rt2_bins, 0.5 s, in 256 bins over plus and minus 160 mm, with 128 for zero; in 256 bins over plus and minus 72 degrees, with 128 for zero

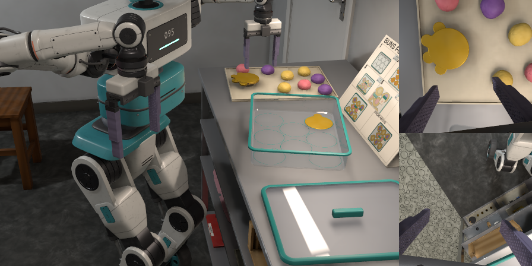R 324 -391 270, 0 0 -100, 0 100 0, 128. L 208 506 115, 1 -1 -100, 73 69 0, 97. Base. Camera 1018 -1239 901, -46 74 -49, 85 53 0

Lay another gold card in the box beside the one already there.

0 128 128 128 128 128 128 0 80 149 96 128 128 146 61 128 128 128
